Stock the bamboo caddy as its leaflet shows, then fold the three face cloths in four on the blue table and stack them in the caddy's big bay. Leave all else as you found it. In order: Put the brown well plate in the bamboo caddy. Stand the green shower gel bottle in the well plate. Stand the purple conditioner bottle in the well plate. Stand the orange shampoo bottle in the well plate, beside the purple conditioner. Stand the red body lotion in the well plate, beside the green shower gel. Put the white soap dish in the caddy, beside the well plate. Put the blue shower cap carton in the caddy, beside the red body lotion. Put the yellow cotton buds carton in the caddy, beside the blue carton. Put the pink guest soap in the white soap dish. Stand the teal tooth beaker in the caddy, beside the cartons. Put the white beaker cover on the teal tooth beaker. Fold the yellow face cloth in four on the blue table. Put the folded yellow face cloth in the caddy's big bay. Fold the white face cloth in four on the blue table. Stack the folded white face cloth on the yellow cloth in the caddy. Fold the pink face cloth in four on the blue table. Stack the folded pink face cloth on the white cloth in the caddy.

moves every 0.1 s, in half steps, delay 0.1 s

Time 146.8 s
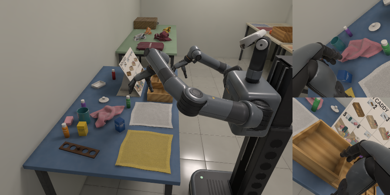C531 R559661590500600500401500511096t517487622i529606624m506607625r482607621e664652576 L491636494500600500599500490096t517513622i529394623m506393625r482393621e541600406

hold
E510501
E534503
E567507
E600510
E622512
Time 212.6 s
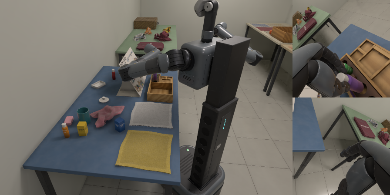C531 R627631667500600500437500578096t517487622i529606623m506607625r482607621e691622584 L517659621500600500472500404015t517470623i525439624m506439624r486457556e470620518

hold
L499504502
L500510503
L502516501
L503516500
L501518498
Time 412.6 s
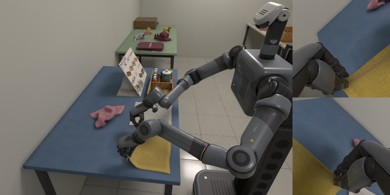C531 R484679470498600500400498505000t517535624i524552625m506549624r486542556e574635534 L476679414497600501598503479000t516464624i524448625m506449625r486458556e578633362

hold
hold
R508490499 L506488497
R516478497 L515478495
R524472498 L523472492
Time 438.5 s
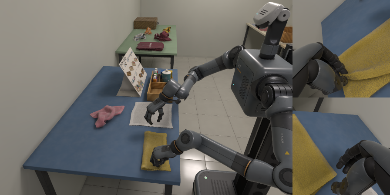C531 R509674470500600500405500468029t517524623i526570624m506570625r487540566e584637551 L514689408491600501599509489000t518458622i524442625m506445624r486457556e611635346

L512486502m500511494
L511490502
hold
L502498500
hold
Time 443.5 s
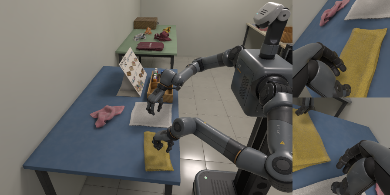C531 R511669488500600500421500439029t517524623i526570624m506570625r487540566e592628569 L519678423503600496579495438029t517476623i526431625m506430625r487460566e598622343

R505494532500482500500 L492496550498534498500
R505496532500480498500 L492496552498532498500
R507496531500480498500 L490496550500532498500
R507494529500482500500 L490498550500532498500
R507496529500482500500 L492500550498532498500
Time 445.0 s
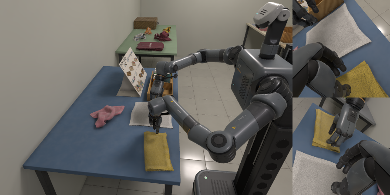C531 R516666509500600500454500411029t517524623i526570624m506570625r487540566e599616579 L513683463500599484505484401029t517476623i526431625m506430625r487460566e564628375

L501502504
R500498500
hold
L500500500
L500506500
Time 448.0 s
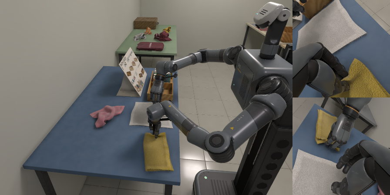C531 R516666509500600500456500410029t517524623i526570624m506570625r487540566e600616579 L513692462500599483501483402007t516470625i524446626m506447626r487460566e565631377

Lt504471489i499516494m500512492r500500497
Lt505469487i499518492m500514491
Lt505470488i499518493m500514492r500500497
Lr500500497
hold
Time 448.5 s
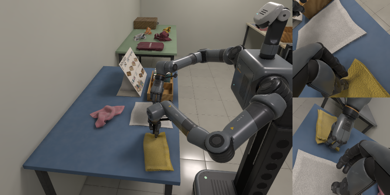C531 R516666509500600500456500410029t517524623i526570624m506570625r487540566e600616579 L513692462500599483502483402002t515466624i524447626m506448625r487460562e565631377

Lt505470488r500500497
hold
L502502500502500500500r500499497
L502496498m500515492
L500490498504500499500
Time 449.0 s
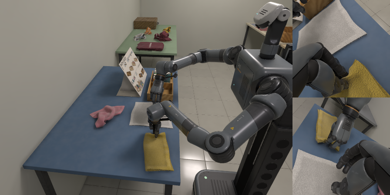C531 R516666509500600500456500410029t517524623i526570624m506570625r487540566e600616579 L513692462500599484502484401002t515466624i524448626m506447625r487459558e565631377

L500482498504500499500i499518493r500499499
L499478496506500501500
L501472494510500500500t505469487r500499499
L501470492514500500500
L500468488516500501500
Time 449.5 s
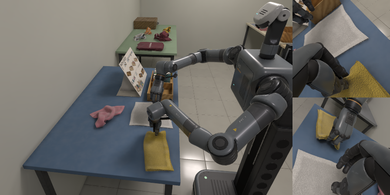C531 R516666509500600500456500410029t517524623i526570624m506570625r487540566e600616579 L513686461500600490502490400001t515466624i524448625m506448626r486458557e566630374

L499468484518500501500m500515491
L501470484518500499500
L499476484516500499500e512492476
L500486490
hold
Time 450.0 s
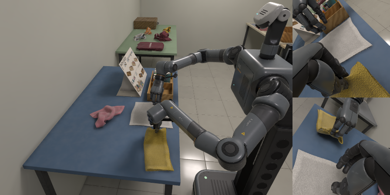C531 R516666509500600500456500410029t517524623i526570624m506570625r487540566e600616579 L513679458499600506502506400001t515466624i524449625m506448626r486457556e571628366

hold
hold
L501490492508500499500
L501480484514500500500
L502476477518500501500
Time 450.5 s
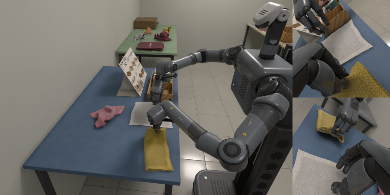C531 R516666509500600500456500410029t517524623i526570624m506570625r487540566e600616579 L513677456500599511502511401001t515466624i524449625m506448626r486457556e573628364

L502474473520500501500
L501476469522500500500
L499478468522500500500
L501480465524502500500
L500484462526502500500
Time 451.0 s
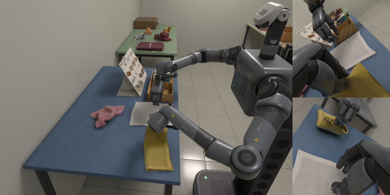C531 R516666509500600500456500410029t517524623i526570624m506570625r487540566e600616579 L513671450498596529501529404001t515466624i524449625m506448626r486457556e579629358

L500488460526500498500
L499490458526500498500
L501494457524500500500
L501498457524500500500
L499504458526500500500
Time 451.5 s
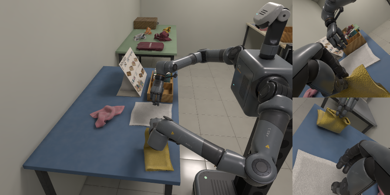C531 R516666509500600500456500410029t517524623i526570624m506570625r487540566e600616579 L513667439498586551501551414001t514465624i524449625m506447626r486457556e588633354

L499512458526500500500e521522505
L501518455524500500500
L501522455524500500500m500516491
L502526459524502500500
L500528462522502500500
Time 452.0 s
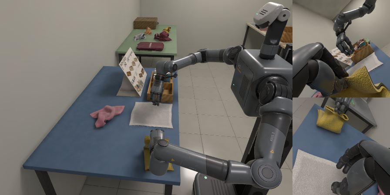C531 R516666509500600500456500410029t517524623i526570624m506570625r487540566e600616579 L513671428498572570501570428000t514465624i524449625m506447626r486457556e594639355

L499530466520500499500
L499532470516500499500
L502532475514500500500
L501530480512500500500
L500528486
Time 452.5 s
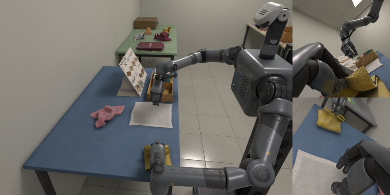C531 R516666509500600500456500410029t517524623i526570624m506570625r487540566e600616579 L514679420498559581501581441000t514465623i524449625m506447626r486457556e594645361

L500524488504500499500t506470488
L501522492504500499500
L501516494i499517493
L500508498502500500500m500517490
L500502500
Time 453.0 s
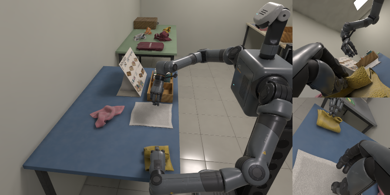C531 R516666509500600500456500410029t517524623i526570624m506570625r487540566e600616579 L514684417498556583501583444000t514464624i524449625m506447627r486457556e592647364

L500500500
hold
L500500498
L500500490
L501500484e495490493
L501498480e495490493
L501498480
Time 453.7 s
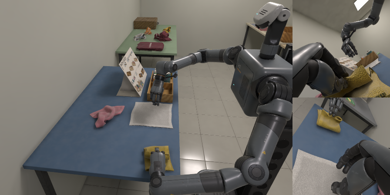C531 R516666509500600500456500410029t517524623i526570624m506570625r487540566e600616579 L514685415498556583501583444000t514464624i524449625m506447627r486457556e592646364

L501500480
L499500482
hold
L501500496
hold
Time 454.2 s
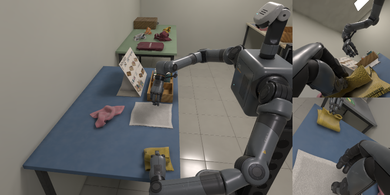C531 R516666509500600500456500410029t517524623i526570624m506570625r487540566e600616579 L513684411498556583501583444000t514464624i524449625m506447627r486457556e591645363

L500498500
hold
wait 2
Lt505480492i499506497m500509493r500501502
Lt503498498i501494500m500495497r500502506
Lt503510500i502484500m500488498r500501506
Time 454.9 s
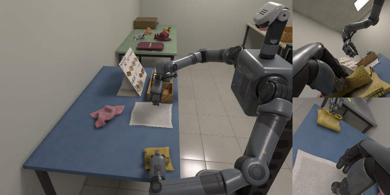C531 R516666509500600500456500410029t517524623i526570624m506570625r487540566e600616579 L514684411498556583501583444001t514464624i524448625m506446627r487458557e591645363

Lt502512501i502484500m500485499r500501506
Lt501513501i501485499m500487500r500501505
Lt500506500i501494499m500495500
Lt500501500i500499499r500500502
hold
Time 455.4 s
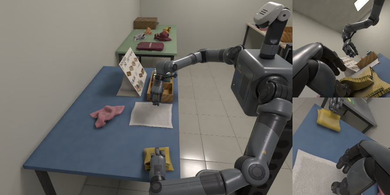C531 R516666509500600500456500410029t517524623i526570624m506570625r487540566e600616579 L514684411498556583501583445032t517477624i526429625m506429625r487460566e591645363

Lt500499500
hold
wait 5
L501500482
L502498463
L500494449498500500500
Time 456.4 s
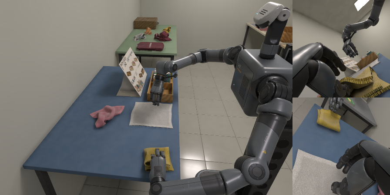C531 R516666509500600500456500410029t517524623i526570624m506570625r487540566e600616579 L514684408498556583501583444030t517476624i526430624m506430624r487460567e591645363

L501490441494498501500
L500478437486492498500
L500466439477486498500e540466445
L501454441475484498500
L502446447477486498500
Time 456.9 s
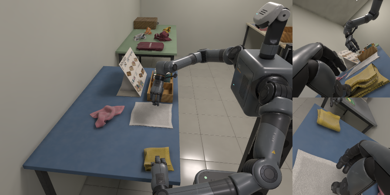C531 R516666509500600500456500410029t517524623i526570624m506570625r487540566e600616579 L513677390492567573507574433030t517476624i526430624m506430624r487460567e597637352

L500444460479488497500
L499448470481488497500
L498456478486490498500
L499464484492494499500
L501480492496498499500
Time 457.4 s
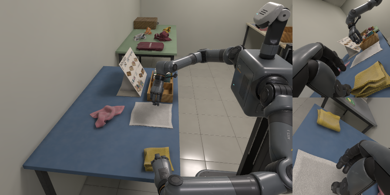C531 R516666509500600500456500410029t517524623i526570624m506570625r487540566e600616579 L513666382487578562515563424030t517476624i526430624m506430624r487460567e604628344

L500494498
hold
hold
R505500481498506502500t500497500i500503500m500503500
R508500462498514502500t500496500i500504500m500504500
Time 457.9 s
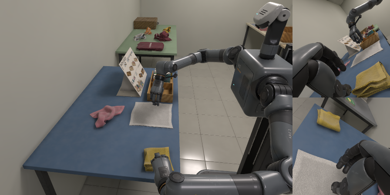C531 R516666509500600500455500411030t517524623i526570624m506570625r487540566e600616579 L513664381488579561516562423030t517476624i526430624m506430624r487460567e605627343

R512500447496518503500
R512500435495522505500
R512502425495526507500
R513502419495528507500
R513502417495530507500
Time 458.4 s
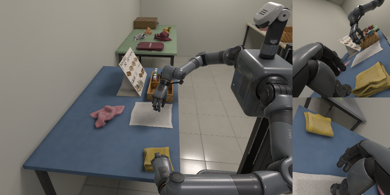C531 R519667492496600497439495421037t517520623i526574624m506574625r487540566e599621577 L513664381488579561516562423030t517476624i526430624m506430624r487460567e604627343

R513502415493530507500
R511504415493530507500
R511506417493530507500
R509506418493530507500
R509506416495532507500
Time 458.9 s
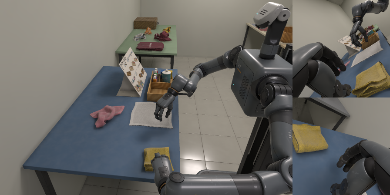C531 R522668468488599493420487441037t517520623i526574624m506574625r487540566e595637563 L513664381488579561516562423030t517476624i526430624m506430624r487460567e605627343

R507508416495532507500
R507508416493530507500
R506510414495528509500
R507512416497526509500
R505516416497526509500
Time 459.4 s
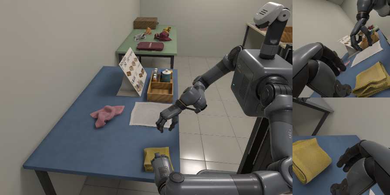C531 R524670445480598493408479467037t517520623i526574624m506574625r487540566e590650540 L513664381488579561516562423030t517476624i526430624m506430624r487460567e604627343

R503522416497524509500
R503528418499524508500e492504410
R504534424499524508500e496500414
R505538441497522509500e505500428
R505542459497518509500e500494449
